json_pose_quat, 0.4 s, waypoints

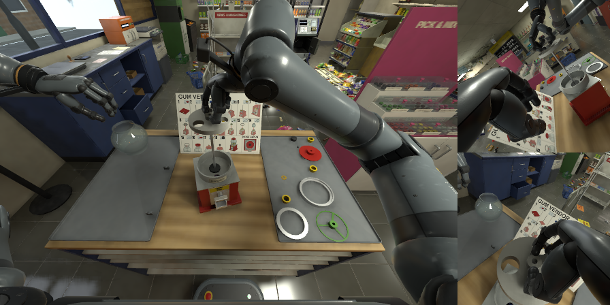R 474 49 366, -15 31 -94, 95 30 -5, 7, tips 18 31 107, 26 64 108, 6 45 63, -14 43 57. L 522 363 349, 8 -40 -91, -19 89 -41, 23, tips 17 -27 124, 25 -66 124, 6 -67 124, -13 -40 66. Base. Head 0 46. Camera 131 0 592, 70 0 -72, 0 -100 0
{"right": {"position": [0.474, 0.049, 0.366], "rotation": [0.152, -0.586, -0.792, -0.080], "gripper": 0.007, "thumb": [0.018, 0.031, 0.107], "index": [0.026, 0.064, 0.108], "middle": [0.006, 0.045, 0.063], "ring": [-0.014, 0.043, 0.057]}, "left": {"position": [0.522, 0.363, 0.349], "rotation": [0.020, -0.100, 0.973, -0.207], "gripper": 0.023, "thumb": [0.017, -0.027, 0.124], "index": [0.025, -0.066, 0.124], "middle": [0.006, -0.067, 0.124], "ring": [-0.013, -0.040, 0.066]}, "base": [0.000, 0.000, 0.000], "head": [0.000, 0.802]}

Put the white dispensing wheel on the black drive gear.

{"right": {"position": [0.474, 0.049, 0.260], "rotation": [0.152, -0.583, -0.794, -0.080], "gripper": 0.000, "thumb": [0.020, 0.038, 0.105], "index": [0.025, 0.055, 0.103], "ring": [-0.013, 0.043, 0.057]}, "left": {"position": [0.522, 0.362, 0.255], "gripper": 0.024, "index": [0.026, -0.067, 0.124]}}
